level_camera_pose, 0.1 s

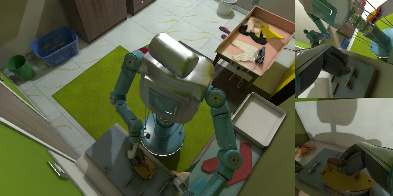R -27 1106 199, 49 77 -42, -67 2 -75, 22, tips 15 27 124, 23 64 125, 6 63 125. L 155 1181 92, -37 92 10, 37 24 -90, 19, tips 15 -30 124, 24 -64 125, 6 -64 125. Base. Camera 1274, 1 87 49, 100 -1 0
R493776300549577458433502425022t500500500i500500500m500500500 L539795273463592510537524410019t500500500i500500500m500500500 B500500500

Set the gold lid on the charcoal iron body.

R493777300550575457433502426007t502520494i499490497m499492497 L539795273463593510537524410019t500501500
